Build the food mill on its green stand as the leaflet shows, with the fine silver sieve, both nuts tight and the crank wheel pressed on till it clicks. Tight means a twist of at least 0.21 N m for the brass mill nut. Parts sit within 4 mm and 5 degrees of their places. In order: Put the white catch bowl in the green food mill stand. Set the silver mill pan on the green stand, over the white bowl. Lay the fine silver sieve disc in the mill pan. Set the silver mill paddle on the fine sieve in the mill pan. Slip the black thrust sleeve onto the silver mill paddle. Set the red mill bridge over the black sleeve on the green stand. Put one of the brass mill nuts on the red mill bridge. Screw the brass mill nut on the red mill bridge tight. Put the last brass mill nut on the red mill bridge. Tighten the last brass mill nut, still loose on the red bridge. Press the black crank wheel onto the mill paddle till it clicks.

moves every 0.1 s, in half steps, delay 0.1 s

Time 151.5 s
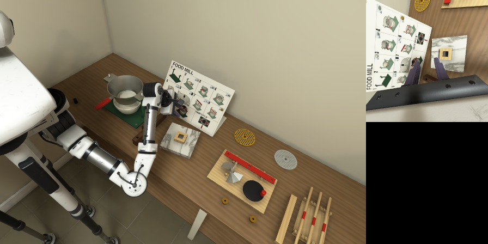C550 R520694418550581529490539409035e478695326

B523452480
B523452480
B523452480
B523451480
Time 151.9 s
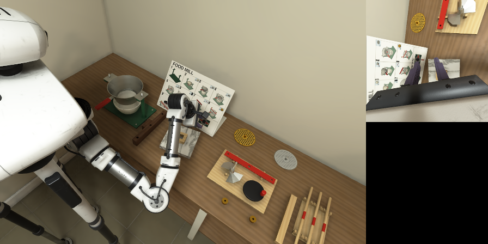C550 R549694400552581526484539409035e504695309

B523451480
B523452480
B523453480
B523453481
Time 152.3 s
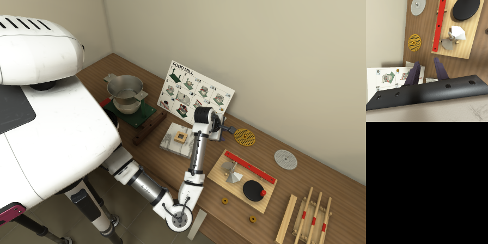C550 R571694384553581524479539410035e519695298

B522454481
B521455482
B520457482
B520459483
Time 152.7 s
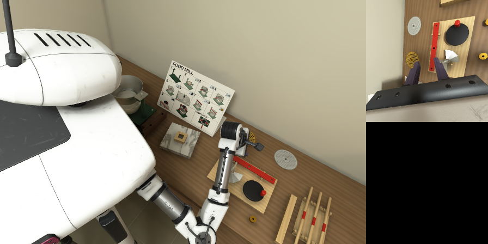C550 R597694364555581520474539412035e542695279

B519460483
B518462484
B517464485
B516467486
